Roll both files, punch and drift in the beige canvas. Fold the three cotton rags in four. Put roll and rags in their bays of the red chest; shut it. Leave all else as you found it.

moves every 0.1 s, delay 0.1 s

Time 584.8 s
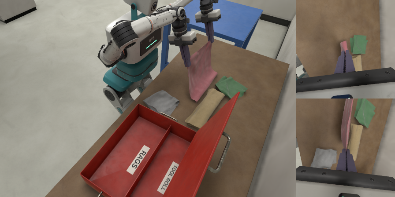C550 R551675455530592477573462443002e477606418 L591674507531592477572461443003e581634594

R483515511503500505500 L483515511504500504500
R484515511503500505500 L484515511504500505500
R484515511504500505500 L484516512503500505500
R484516512504500505500 L484516511503500505500
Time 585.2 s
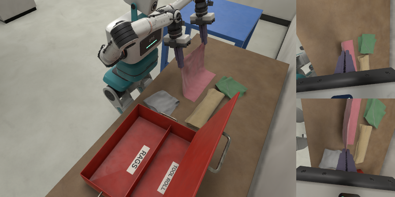C550 R543681460525595481575469441002e477607417 L584681512525595481574469441003e580636596

R484516511504500505500 L484516510504500505500
R484516510504500505500e502503499 L485516510504500506500e498502503
R485517510504500505500 L485517511504500506500
R485517510503500505500 L486516511504500505500
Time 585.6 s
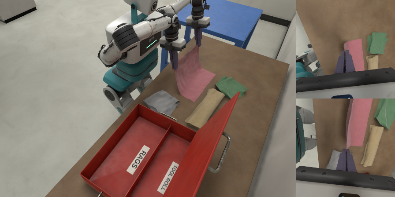C550 R536689465518598487577478440002e478609416 L577688517518597486576478440003e580638598

R486517510503500505500 L486517510504500505500
R487517510504500505500 L486517509504500505500
R488515508504500505500 L488515508504500505500
R490512506504500505500 L491512507503500505500
